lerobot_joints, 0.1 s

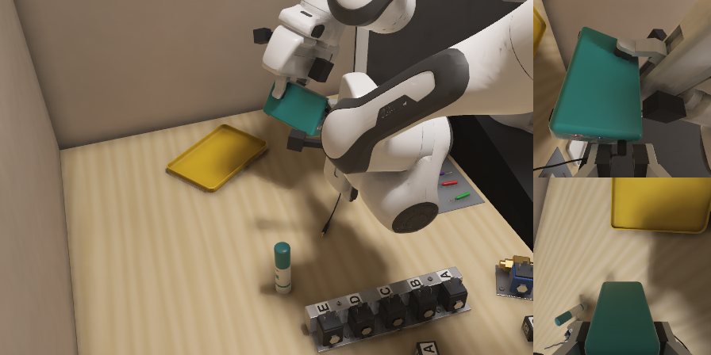R joints -80 -48 95 133 96 44 -1, 610 -193 184, 48 25 -84, -57 -64 -52, 40. L joints 0 32 37 119 123 54 97, 545 -112 183, 20 -98 -1, -15 -4 99, 16. Camera 755 785 818, -8 -76 -64, -99 13 -4
{"right_j1.pos": -79.9, "right_j2.pos": -48.4, "right_j3.pos": 94.6, "right_j4.pos": 132.9, "right_j5.pos": 96.3, "right_j6.pos": 44.2, "right_j7.pos": -1.4, "right_grip.pos": 50, "left_j1.pos": -0.4, "left_j2.pos": 32.3, "left_j3.pos": 37.2, "left_j4.pos": 118.7, "left_j5.pos": 122.6, "left_j6.pos": 53.5, "left_j7.pos": 96.9, "left_grip.pos": 20}

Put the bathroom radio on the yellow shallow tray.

{"right_j1.pos": -79.8, "right_j2.pos": -48.3, "right_j3.pos": 94.5, "right_j4.pos": 133.0, "right_j5.pos": 96.2, "right_j6.pos": 44.3, "right_j7.pos": -1.4, "right_grip.pos": 0, "left_j1.pos": -0.8, "left_j2.pos": 31.8, "left_j3.pos": 37.3, "left_j4.pos": 119.6, "left_j5.pos": 122.6, "left_j6.pos": 53.9, "left_j7.pos": 96.9, "left_grip.pos": 20}
